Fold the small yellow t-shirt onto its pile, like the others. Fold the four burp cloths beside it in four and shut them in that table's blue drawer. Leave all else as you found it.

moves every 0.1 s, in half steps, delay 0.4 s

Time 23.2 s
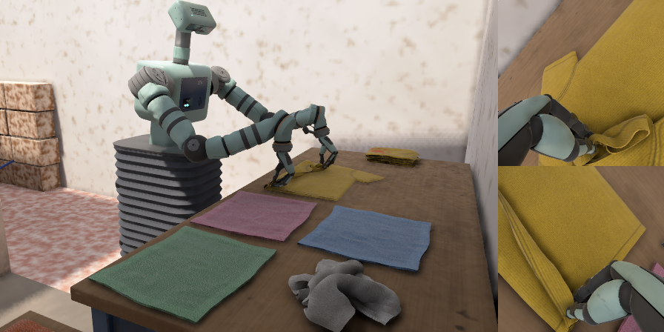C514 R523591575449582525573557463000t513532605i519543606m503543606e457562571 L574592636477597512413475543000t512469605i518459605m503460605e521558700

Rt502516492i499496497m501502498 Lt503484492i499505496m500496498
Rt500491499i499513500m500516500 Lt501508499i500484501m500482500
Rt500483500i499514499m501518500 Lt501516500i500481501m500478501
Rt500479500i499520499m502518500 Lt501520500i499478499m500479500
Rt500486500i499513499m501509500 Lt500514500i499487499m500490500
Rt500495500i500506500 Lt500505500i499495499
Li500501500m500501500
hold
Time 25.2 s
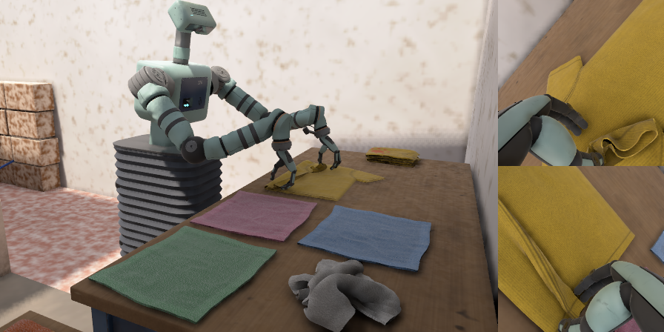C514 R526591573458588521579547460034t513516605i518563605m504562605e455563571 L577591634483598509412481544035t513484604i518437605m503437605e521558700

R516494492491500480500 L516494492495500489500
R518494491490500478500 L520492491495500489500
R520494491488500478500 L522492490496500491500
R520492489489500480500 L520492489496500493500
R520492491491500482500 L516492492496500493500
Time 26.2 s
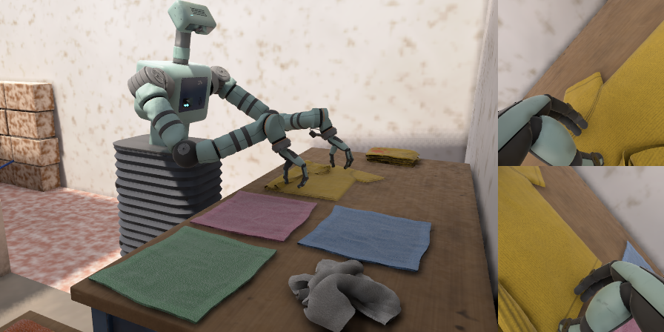C514 R538589567493600503589508455034t513516605i518563605m504562605e449566567 L588590628500600500411500545035t513484604i518437605m503437605e523555698

R509468496499500494500 L502468500
R507468496 L500468500
R505468497500500498500 L498468500
R504472499 L498472500
R500478500 L498478500
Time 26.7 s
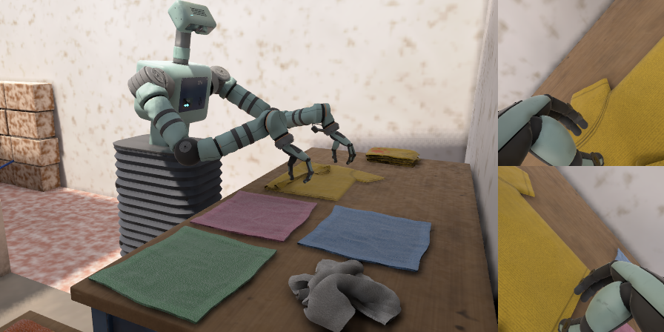C514 R541584566499600501589501455034t513516605i518563605m504562605e450564566 L590584628500600500411500545035t513484604i518437605m503437605e524553697

R498484500 L498484500
hold
hold
hold
B504500500
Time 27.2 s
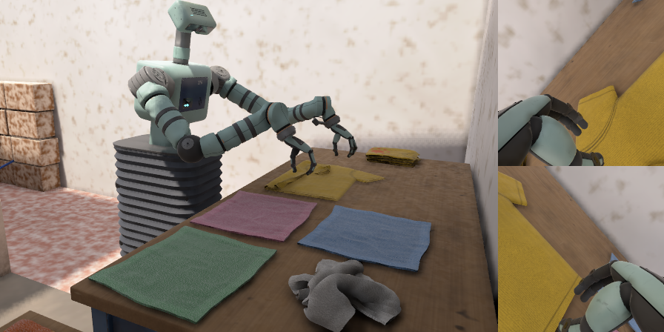C514 R543578565500600500589500455034t513516605i518563605m504562605e453561566 L590578627500600500411500545035t513484604i518437605m503437605e526550696

B515500499
B528499498
B539499498
B547499498
B549498497
L497494503 B547498497
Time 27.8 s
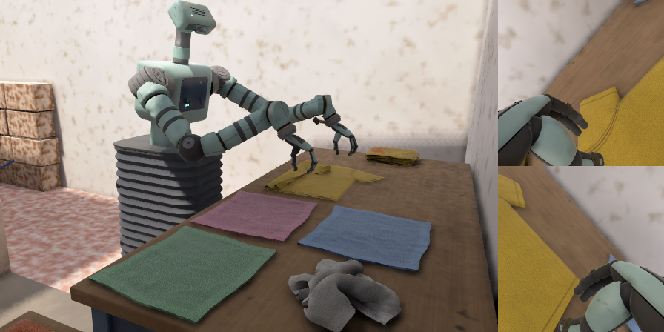C514 R544576564501600500589499455034t513516605i518563605m504562605e456561564 L592576627501600500411501545035t513484604i518437605m503437605e528550695

B540499498
B529499498
B516500499
hold
hold
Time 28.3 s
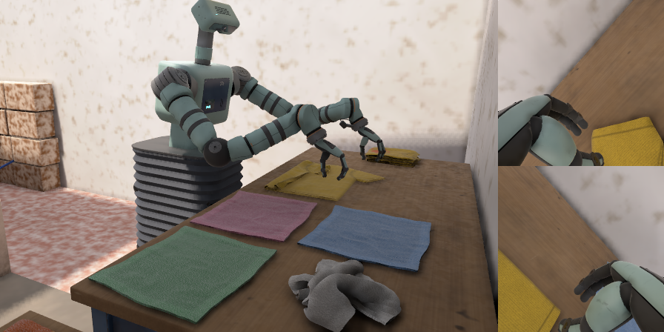C514 R567578550500600500589501454034t513516605i518563605m504562605e476561553 L615578612500600500411500546035t513484604i518437605m503437605e550550682

hold
hold
hold
hold
hold
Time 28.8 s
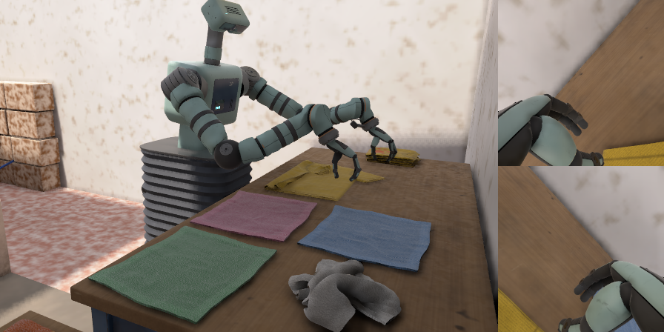C514 R573577547500600500589500454034t513516605i518563605m504562605e483561549 L621577609500600500411500546035t513484604i518437605m503437605e558551679

hold
hold
hold
R495506505t500501500i500499500 L500506502500494500500t500498500i500501500
R490514509 L501514504500490500500t500491499i500505500m500502500
